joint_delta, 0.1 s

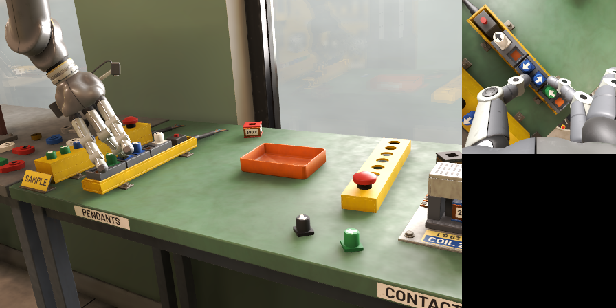R joints -38 48 12 123 105 -41 72, 446 253 71, 39 -23 -89, -41 -91 5, 32, tips 0 -29 176, 30 123 159, 0 27 178, -30 121 161. Torso joints 924. Base. Camera 97 -714 371, 51 79 -32, 82 -57 -10

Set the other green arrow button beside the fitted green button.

R503489502506508499491501t500500500i500503498m500500500r500504497 B500500500
